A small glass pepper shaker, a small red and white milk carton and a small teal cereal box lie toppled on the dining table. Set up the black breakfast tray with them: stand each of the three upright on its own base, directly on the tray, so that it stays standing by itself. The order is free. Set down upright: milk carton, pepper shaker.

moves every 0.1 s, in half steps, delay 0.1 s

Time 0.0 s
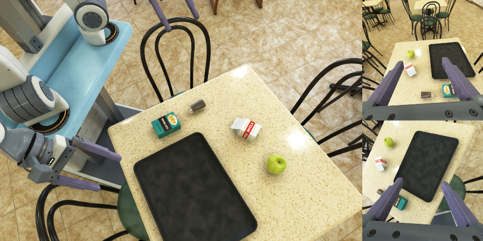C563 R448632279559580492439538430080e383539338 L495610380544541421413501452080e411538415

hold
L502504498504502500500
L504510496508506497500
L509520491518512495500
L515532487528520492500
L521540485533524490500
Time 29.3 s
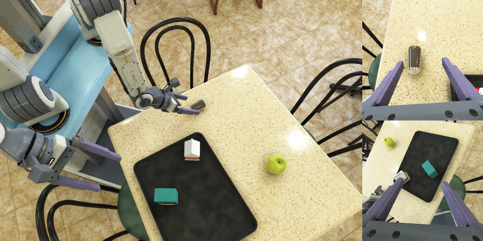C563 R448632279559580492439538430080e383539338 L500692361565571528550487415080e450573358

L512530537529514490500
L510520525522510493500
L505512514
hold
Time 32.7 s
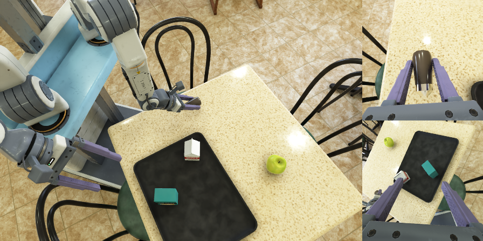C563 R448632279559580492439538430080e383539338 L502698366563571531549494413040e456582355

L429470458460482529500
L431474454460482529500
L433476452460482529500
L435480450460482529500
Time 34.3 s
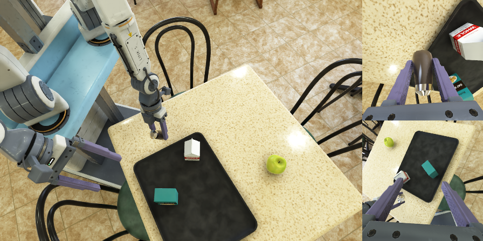C563 R448632279559580492439538430080e383539338 L468693325504595468589482458040e450563368

L477524391462484532500
L481526389462484532500
L483526393464486532500
L486526401466488528500
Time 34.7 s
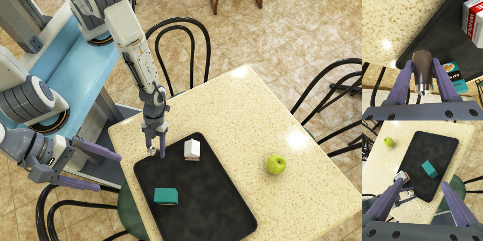C563 R448632279559580492439538430080e383539338 L465697308491586449595491470040e454572362

L489520421471490522500
L492516442479494515500
L496508466487496509500
hold
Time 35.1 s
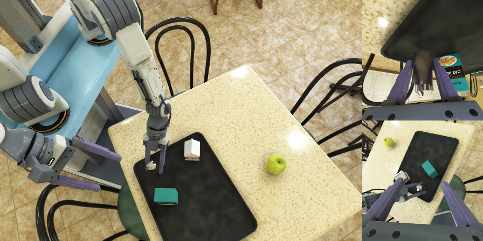C563 R448632279559580492439538430080e383539338 L463700296485576437597499475040e458582357

hold
hold
hold
L500512500
L500524500
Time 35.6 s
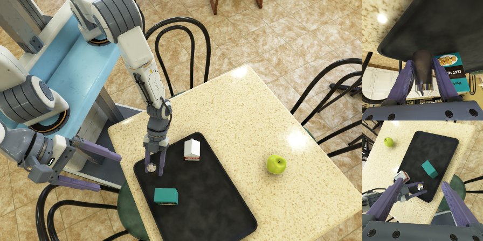C563 R448632279559580492439538430080e383539338 L463700295484574435597499476040e459584356

L500532500
L500530500
L500526500
L500518500
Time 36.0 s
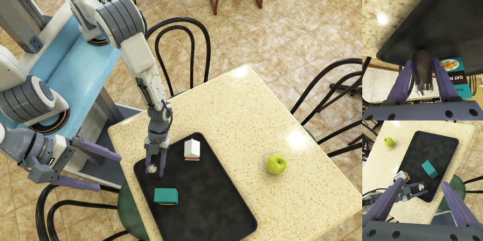C563 R448632279559580492439538430080e383539338 L463705295484574435597500476040e460587354

hold
hold
hold
L500502502500500500540
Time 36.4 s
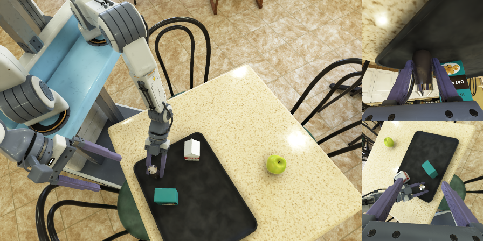C563 R448632279559580492439538430080e383539338 L463707294484574435597499476040e460589354

hold
hold
L500500500
L500498502
L503488514
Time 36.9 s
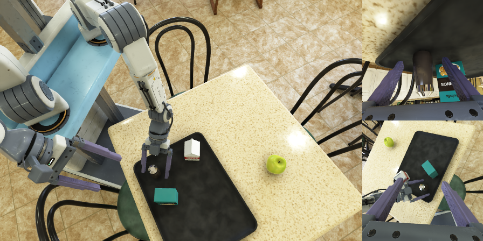C563 R448632279559580492439538430080e383539338 L463707295484574435597499476080e460590354

L508474532
L514456555
L519442571
L519424575
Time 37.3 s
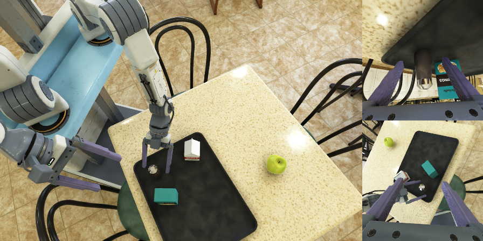C563 R448632279559580492439538430080e383539338 L464703300484574435597499476080e461586357

L516412569
L514400555
L509396544
L506412532
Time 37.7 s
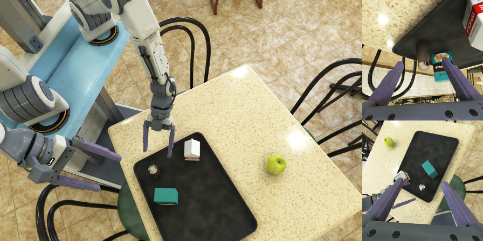C563 R448632279559580492439538430080e383539338 L467688311484574435597499476080e462573367

L503434520
L503462512
hold
L500492502
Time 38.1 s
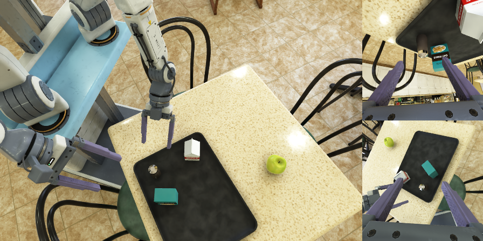C563 R448632279559580492439538430080e383539338 L467678314484574435597499476080e458563374

hold
hold
hold
hold
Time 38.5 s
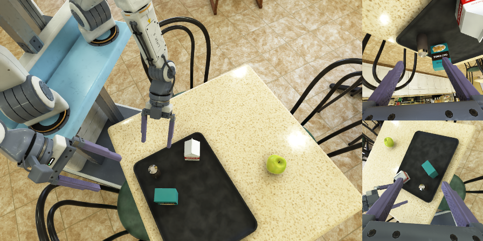C563 R448632279559580492439538430080e383539338 L467678314484574435597499476080e457563375

hold
hold
hold
hold
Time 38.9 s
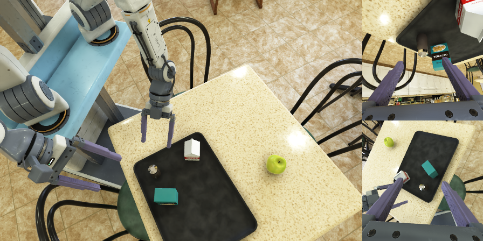C563 R448632279559580492439538430080e383539338 L467678314484574435597499476080e457563375

hold
hold
hold
hold
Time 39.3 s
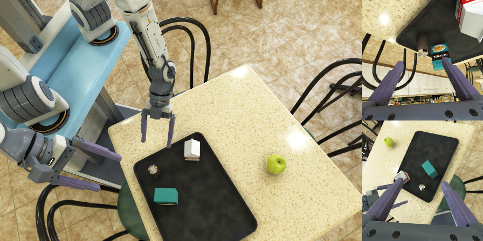C563 R448632279559580492439538430080e383539338 L467678314484574435597499476080e457563375

done
